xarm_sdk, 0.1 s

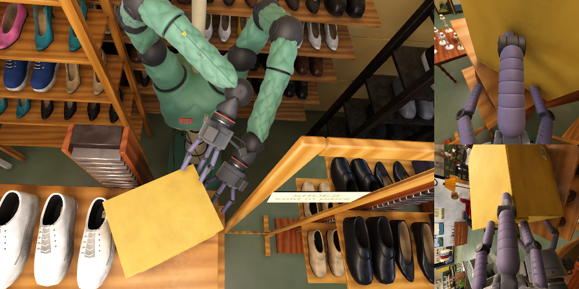R 573 15 1521, 76 -44 -48, -64 -62 -45, 53. L 631 66 1361, 76 -53 -38, -29 -79 53, 98. Camera 797 22 2189, -42 7 -91, -1 100 8
right.set_servo_cartesian([573.3, 15.0, 1520.6, -136.8, -48.7, -81.3])
right.set_gripper_position(439)
left.set_servo_cartesian([631.3, 65.9, 1360.7, 125.2, -49.2, 26.8])
left.set_gripper_position(817)

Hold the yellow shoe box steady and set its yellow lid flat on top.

right.set_servo_cartesian([573.2, 15.3, 1520.6, -136.9, -48.4, -81.2])
right.set_gripper_position(694)
left.set_servo_cartesian([631.4, 65.6, 1360.7, 125.4, -49.2, 26.6])
